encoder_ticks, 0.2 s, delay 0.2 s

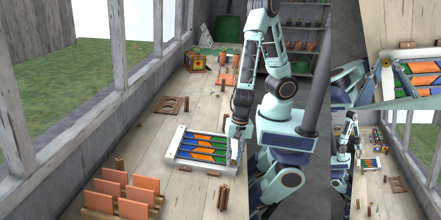R joints -23 21 38 140 -30 27 -15, 194 260 66, 1 0 -100, 98 21 0, 25. Torso joints 385. Base. Camera 243 1168 708, 24 -87 -43, -96 -27 1
1786,2285,2481,3639,1703,2351,1876,25,385,0,0,2048

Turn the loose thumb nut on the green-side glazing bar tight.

1642,2253,2327,3646,1827,2322,2365,18,385,0,0,2048
